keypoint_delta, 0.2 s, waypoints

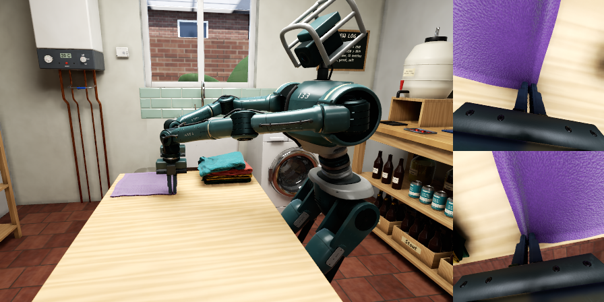R -242 413 1191, -1 100 0, -99 -1 -15, 5. L -204 414 967, -1 100 0, 99 1 14, 6. Base. Camera 1230, 0 26 97, 100 -1 0

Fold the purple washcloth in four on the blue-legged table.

R497503500505500502497500501 L497503499501500499501500499 B500500500
